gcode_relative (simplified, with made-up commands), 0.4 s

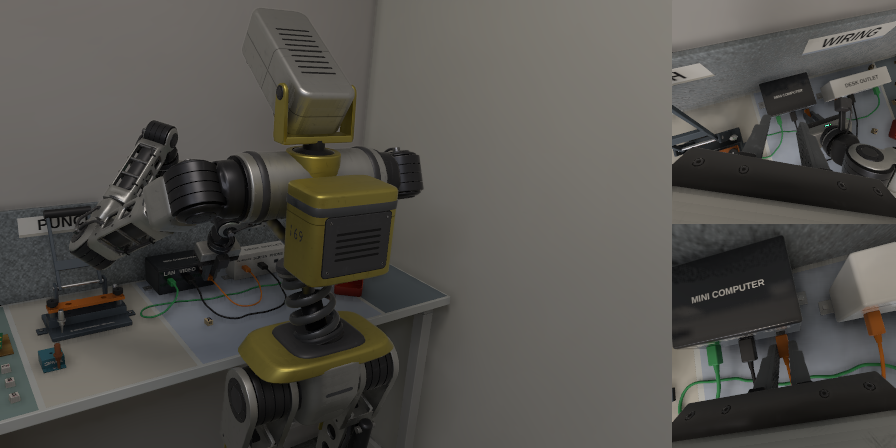R 514 12 50, 48 2 -88, 5 -100 0, 14. L 510 124 269, 43 -20 -88, -43 -90 0, 37. Base. Camera -860 549 707, 78 -54 -32, -54 -84 8

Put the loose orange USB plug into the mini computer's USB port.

T1 G91 G1 X10.4 Y0.5 Z0.5 A0.0 B0.0 C0.0 S0.4
